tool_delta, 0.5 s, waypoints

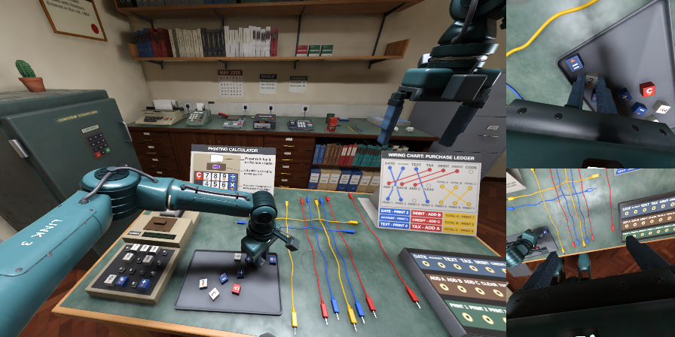R 325 120 321, 0 100 0, 100 0 -7, 110. L 24 490 297, 1 100 0, -70 0 -71, 19. Base. Camera 1317, 0 51 86, 100 0 0

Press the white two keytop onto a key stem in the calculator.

R500500500 L477528443501500460494 B500500500
